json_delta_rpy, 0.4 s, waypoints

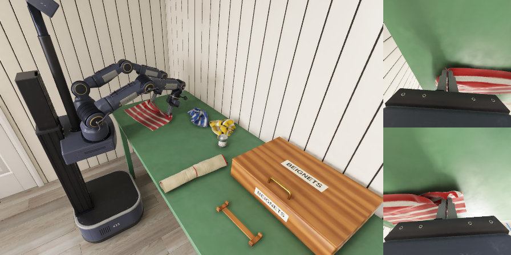R 567 -60 51, -45 0 -89, 1 -100 0, 2. L 566 241 34, -48 -1 -88, 1 -100 0, 2. Base. Camera 19 -1288 794, 43 72 -55, 85 -52 -1

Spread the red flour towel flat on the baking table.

{"right": {"position": {"x": 8.9, "y": -1.2, "z": 11.5}, "rotation": {"roll": 0.4, "pitch": -4.5, "yaw": 0.0}, "grip": 0.00}, "left": {"position": {"x": 8.7, "y": 1.0, "z": 1.7}, "rotation": {"roll": 0.1, "pitch": -3.4, "yaw": 0.0}, "grip": 0.00}, "base": {"forward": 0.0, "left": -0.1, "turn_left": 0.0}}
